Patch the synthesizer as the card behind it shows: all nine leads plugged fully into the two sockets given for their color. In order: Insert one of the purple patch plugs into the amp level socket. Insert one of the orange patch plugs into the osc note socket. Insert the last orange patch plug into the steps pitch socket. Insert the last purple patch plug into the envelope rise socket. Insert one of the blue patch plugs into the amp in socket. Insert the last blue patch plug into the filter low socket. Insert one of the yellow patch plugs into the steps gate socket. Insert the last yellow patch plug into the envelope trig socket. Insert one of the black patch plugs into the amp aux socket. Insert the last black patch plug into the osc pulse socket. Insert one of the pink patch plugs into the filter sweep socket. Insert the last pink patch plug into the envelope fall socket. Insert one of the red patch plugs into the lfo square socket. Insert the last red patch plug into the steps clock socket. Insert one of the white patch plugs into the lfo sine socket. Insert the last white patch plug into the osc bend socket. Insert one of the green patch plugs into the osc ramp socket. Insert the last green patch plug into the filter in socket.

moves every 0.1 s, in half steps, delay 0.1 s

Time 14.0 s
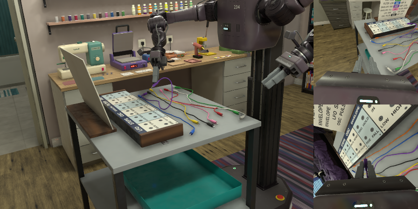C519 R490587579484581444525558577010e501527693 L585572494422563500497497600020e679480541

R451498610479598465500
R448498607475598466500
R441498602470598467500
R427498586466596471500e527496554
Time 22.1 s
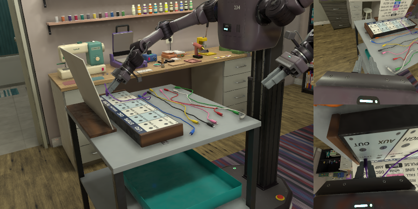C519 R431604608433566466545499411010e507543702 L585572494423563500497497600020e679480541

R496506501
hold
hold
R496504501
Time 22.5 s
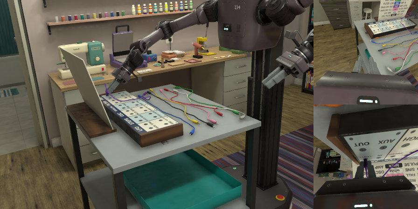C519 R431604608433566466545499411010e507543702 L585572494422563499497497600020e679480541

R496502501
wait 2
R500500503
hold
R500500503500500500500
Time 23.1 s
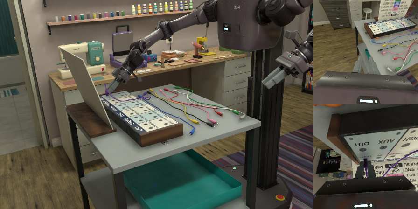C519 R431604608433566466545499411010e507543702 L585572493423563499497497600020e679480541

hold
R503498503
hold
hold
hold
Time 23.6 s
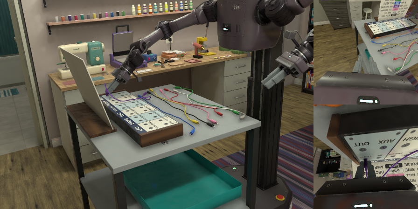C519 R431604608433566466545499411010e507543703 L585572494423563499497497600020e679480541

R501498501500500500510
R501498501500500500509
hold
hold
hold
